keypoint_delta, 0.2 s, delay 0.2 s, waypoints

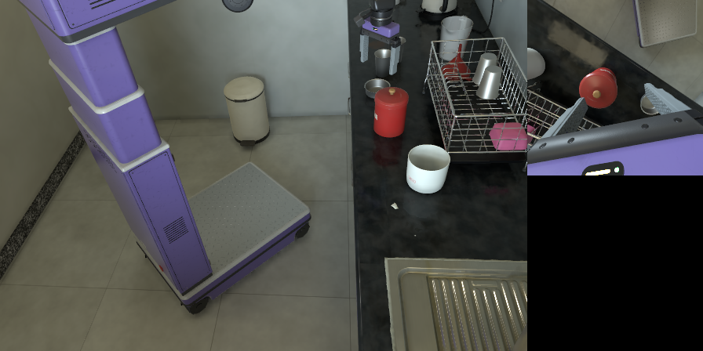R 279 790 1309, 0 100 0, -62 0 78, 110. Camera 1859, -9 69 72, 99 12 0

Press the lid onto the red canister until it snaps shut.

done
